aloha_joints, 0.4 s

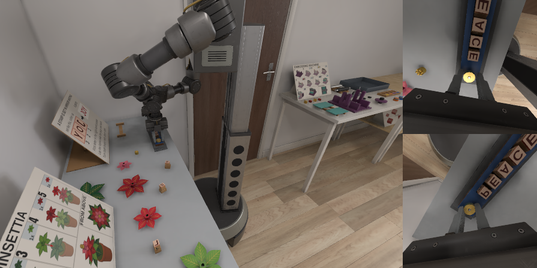R joints 3 7 -37 98 48 -99 14, 376 -158 847, 0 0 -100, 41 91 0, 23. L joints 62 -1 -120 92 -62 -29 -75, 321 25 846, 0 0 -100, -98 -21 0, 31. Torso joints 939. Base. Camera 192 921 1441, -10 -84 -54, -99 12 1
[1.083, -0.023, -2.094, 1.606, -1.079, -0.505, -1.301, 0.28, 0.050, 0.115, -0.651, 1.710, 0.840, -1.733, 0.240, 0.21, 0.939, 0.000, 0.000, 0.000]

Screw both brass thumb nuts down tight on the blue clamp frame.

[1.023, 0.015, -1.990, 1.591, -1.157, -0.554, -0.849, 0.14, 0.051, 0.114, -0.652, 1.708, 0.845, -1.733, 0.250, 0.14, 0.939, 0.000, 0.000, 0.000]
